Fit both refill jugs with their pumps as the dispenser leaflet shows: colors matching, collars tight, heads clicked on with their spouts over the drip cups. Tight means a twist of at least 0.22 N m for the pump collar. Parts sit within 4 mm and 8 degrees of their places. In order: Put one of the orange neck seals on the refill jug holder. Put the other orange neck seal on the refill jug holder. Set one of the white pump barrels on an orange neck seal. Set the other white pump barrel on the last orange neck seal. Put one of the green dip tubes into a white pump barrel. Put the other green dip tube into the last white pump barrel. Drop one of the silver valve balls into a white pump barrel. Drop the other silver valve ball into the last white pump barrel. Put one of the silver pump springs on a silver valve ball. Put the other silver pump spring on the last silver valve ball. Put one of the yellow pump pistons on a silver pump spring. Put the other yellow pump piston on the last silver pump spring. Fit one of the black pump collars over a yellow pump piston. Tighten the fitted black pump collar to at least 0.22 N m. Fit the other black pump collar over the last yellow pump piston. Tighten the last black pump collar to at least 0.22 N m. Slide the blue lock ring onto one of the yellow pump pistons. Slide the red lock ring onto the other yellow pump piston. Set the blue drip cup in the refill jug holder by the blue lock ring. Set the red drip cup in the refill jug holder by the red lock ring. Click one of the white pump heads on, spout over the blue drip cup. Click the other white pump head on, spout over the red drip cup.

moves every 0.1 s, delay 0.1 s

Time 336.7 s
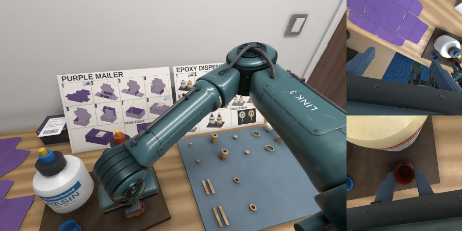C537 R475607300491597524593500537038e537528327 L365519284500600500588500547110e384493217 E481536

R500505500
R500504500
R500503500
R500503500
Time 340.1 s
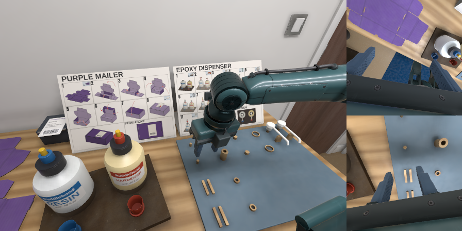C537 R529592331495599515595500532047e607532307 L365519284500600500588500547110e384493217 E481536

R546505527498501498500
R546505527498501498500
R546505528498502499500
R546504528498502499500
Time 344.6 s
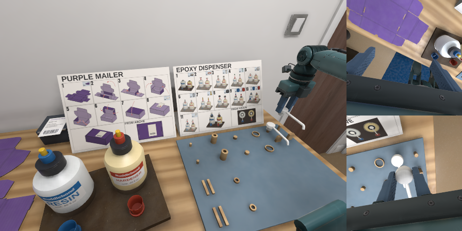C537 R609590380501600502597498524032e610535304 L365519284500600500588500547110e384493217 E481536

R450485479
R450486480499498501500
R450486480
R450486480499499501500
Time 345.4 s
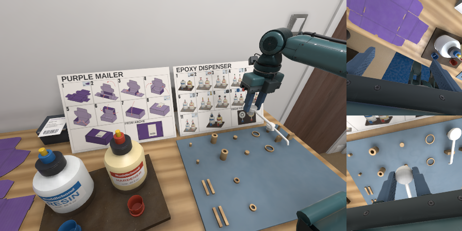C537 R563576361501600502596498528032e609529304 L365519284500600500588500547110e384493217 E481536

R450486480499498501500
R450486480
R451486480499499500500
R451486480499499500500
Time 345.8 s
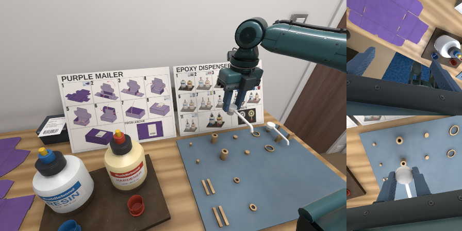C537 R541570353501600501596499529032e600522310 L365519284500600500588500547110e384493217 E481536

R451485481499498501500e471482515
R451485481
R450486480500499500500
R450487480500498500500
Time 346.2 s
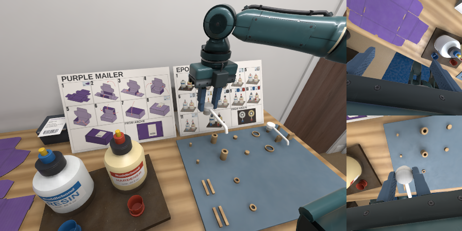C537 R522564345501600501595499531032e590517315 L365519284500600500588500547110e384493217 E481536

R451487481
R451488481e459484508
R450491480500499501500e457484505
R449493480500498500500e454488504
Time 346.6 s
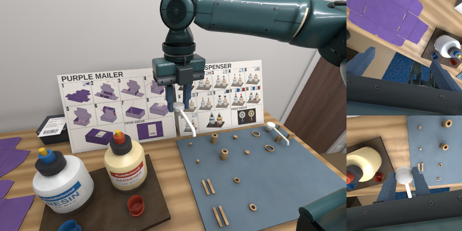C537 R501559337501600501595499533032e573510320 L365519284500600500588500547110e384493217 E481536

R449495480e453491502
R449497480499499501500e453493500
R449498480499498501500e453495497
R449499480e451497494
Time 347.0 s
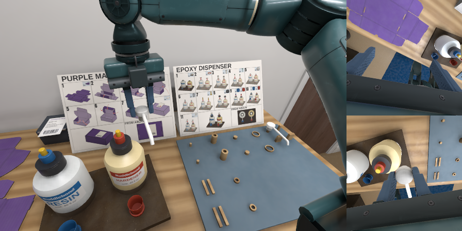C537 R478556328501600500594499535032e552506321 L365519284500600500588500547110e384493217 E481536

R449500480e451499490
R449501480500499501500e450501487
R449501480500498501500
R449501480
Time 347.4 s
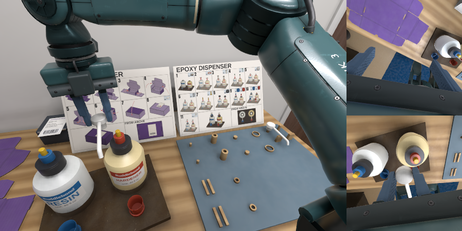C537 R456556319501600499593500536032e530505317 L365519284500600500588500547110e384493217 E481536

R453502481
R458502484
R467503488
R476504491
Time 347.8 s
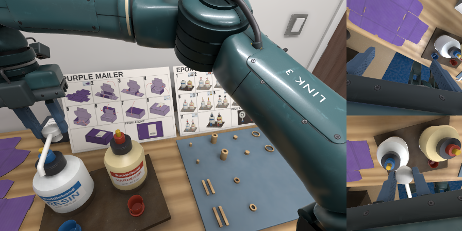C537 R435556311501600499593500537032e509509307 L365519284500600500588500547110e384493217 E481536

R487502495e488501489
hold
hold
hold
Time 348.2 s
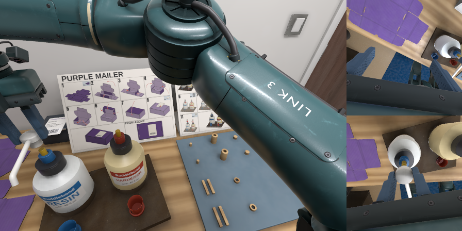C537 R428557308500600500593500537032e503510302 L365519284500600500588500547110e384493217 E481536

R500501501
R499503501501499500500
R499505502
R500505501
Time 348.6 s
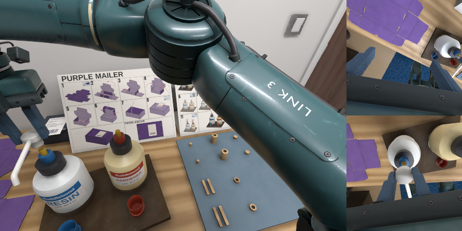C537 R428558309500600500592500538032e503511303 L365519284500600500588500547110e384493217 E481536

R500505500
R500504500
R500504500
R500503500
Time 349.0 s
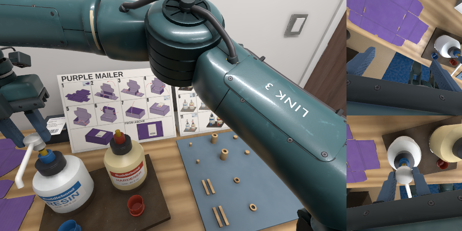C537 R428560309500600500592500538032e503511303 L365519284500600500588500547110e384493217 E481536

R500503500
R500503500
R500503500
R500503500
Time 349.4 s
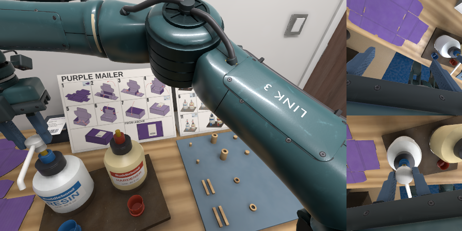C537 R428562309500600500592500538032e503512304 L365519284500600500588500547110e384493217 E481536

hold
R500501501
hold
R500501500
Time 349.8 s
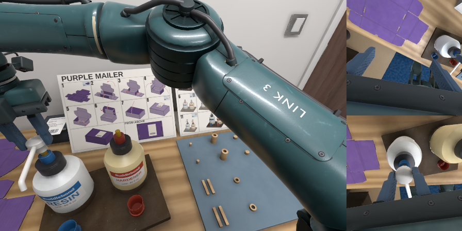C537 R428562309500600500592500538032e503512304 L365519284500600500588500547110e384493217 E481536

hold
R500501500
R500503500
R500505500
R500506500
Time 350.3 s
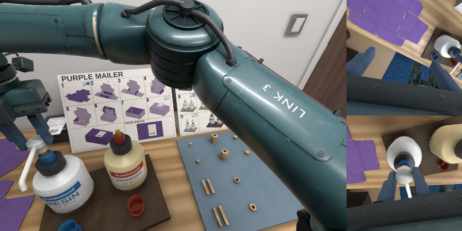C537 R428563309500600500592500538032e503512304 L365519284500600500588500547110e384493217 E481536

R500507500
R500506501
R500508500
R500509500
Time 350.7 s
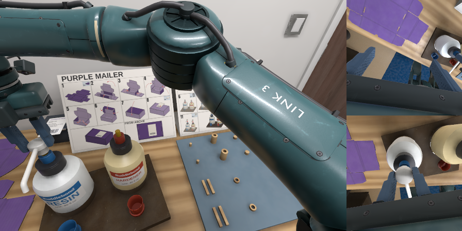C537 R428564309500600501592500538032e503513304 L365519284500600500588500547110e384493217 E481536

R500510500
hold
hold
hold
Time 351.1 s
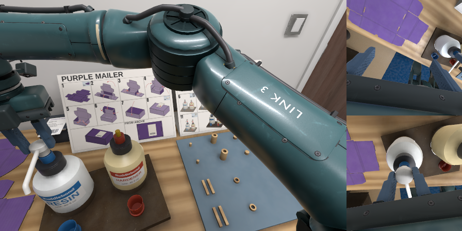C537 R428565309499600501592500538032e503513305 L365519284500600500588500547110e384493217 E481536

R500502500
R500500500500500499512
R500499500
R500499500500500500500
hold
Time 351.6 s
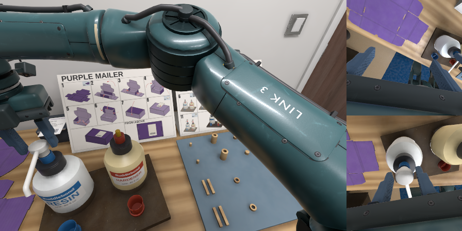C537 R428565309500600501592499538044e503513304 L365519284500600500588500547110e384493217 E481536

R501498500
R502487501
R505476502
R519479508e519484508
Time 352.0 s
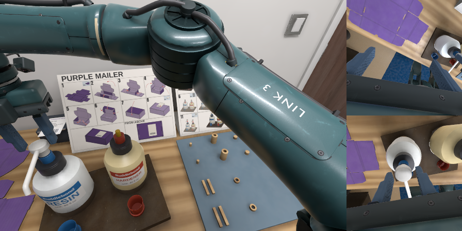C537 R429561309500600501592500538044e503512304 L365519284500600500588500547110e384493217 E481536

R536488515500501500500e536484520
R546496519500502500500e546489526
R549501519e548493524
R549503520500501500500e549496521
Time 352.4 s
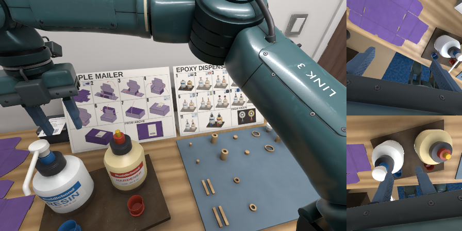C537 R447557316500600501593500537044e522506314 L365519284500600500588500547110e384493217 E481536

R549504520e548499518
R549505520499501499500e547501514
R549506520500502499500e546503511
R548508520e546505508
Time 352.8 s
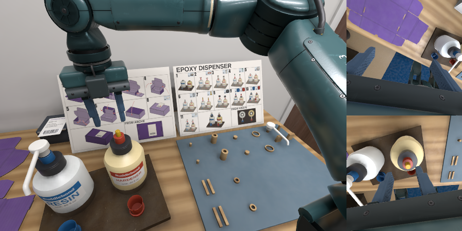C537 R466559324500600501594500535044e538506319 L365519284500600500588500547110e384493217 E481536

R548509520500501499500e546507506
R548511520e545509503
R548512519500501500500e544509500
R547513519500502500500
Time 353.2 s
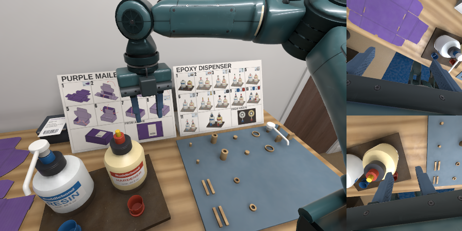C537 R490564334500600501594500533044e564510322 L365519284500600500588500547110e384493217 E481536

R547514520500502499503
R547515519
R547515519500501500500
R546515519e536513489
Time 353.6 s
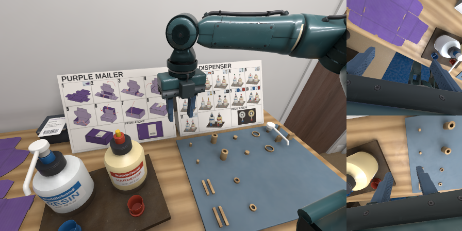C537 R508569341500600501595500532047e578515321 L365519284500600500588500547110e384493217 E481536

R546515519500501500500e533511487
R546515520500502499500
R547515520
R547515519500501500500
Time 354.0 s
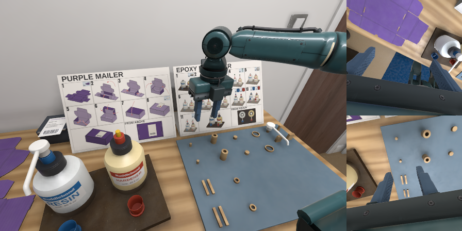C537 R528576350500600501595499530047e593521315 L365519284500600500588500547110e384493217 E481536

R547515519500501500500
R546515519501502500500
R546515520e518510486
R547515520e515507487
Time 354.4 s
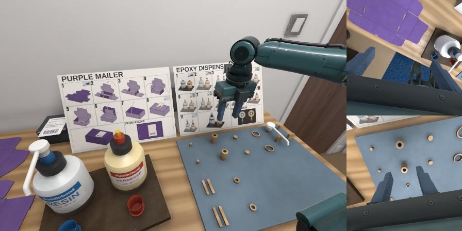C537 R551584359500600501596500528047e606529307 L365519284500600500588500547110e384493217 E481536

R546515519500501499500
R546515519500502499500
R547515520
R547515520501501500500
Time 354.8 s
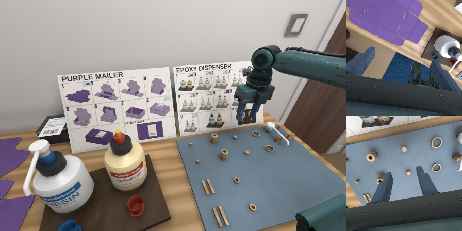C537 R572590367501600501597499526047e611533303 L365520284500600500588500547110e384493217 E481536

R546516519501501500500
R546516519501502500500
R545515519e498503503
R542514518e495501506
